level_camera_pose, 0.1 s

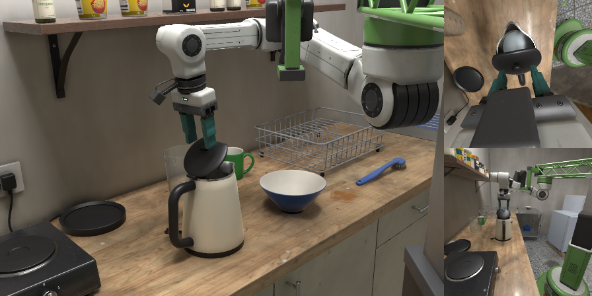R -59 322 1028, 11 99 11, 73 0 -68, 52. Camera 603, -1 32 95, 100 3 0
R485580507511599511573500432052

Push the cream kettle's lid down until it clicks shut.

R491589513518596519573500432052
